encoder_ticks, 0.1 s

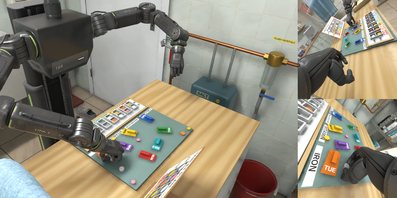R joints 92 50 -117 96 106 -30 -27, 529 -167 11, 0 0 -100, 49 87 0, 6, tips 14 26 91, 15 53 92, 6 37 63, -8 34 55, -18 32 50. L joints 115 78 -120 106 118 -54 -44, 469 315 132, 0 0 -100, -50 87 0, 10, tips 15 -24 91, 15 -55 92, 5 -36 62, -8 -34 55, -18 -33 50. Torso joints 696. Base. Camera 967 -589 699, -47 68 -57, 80 60 5
3098,2616,721,3143,3255,1703,1743,6,14,26,91,15,53,92,6,37,63,-8,34,55,-18,32,50,3354,2940,688,3251,3389,1434,1552,10,15,-24,91,15,-55,92,5,-36,62,-8,-34,55,-18,-33,50,696,0,0,2048

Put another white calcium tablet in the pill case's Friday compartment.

3097,2615,721,3141,3257,1703,1741,5,14,26,90,15,51,91,6,37,60,-8,34,53,-18,32,48,3354,2940,688,3251,3389,1434,1552,10,15,-23,91,15,-55,92,5,-36,62,-8,-34,55,-18,-33,50,696,0,0,2048
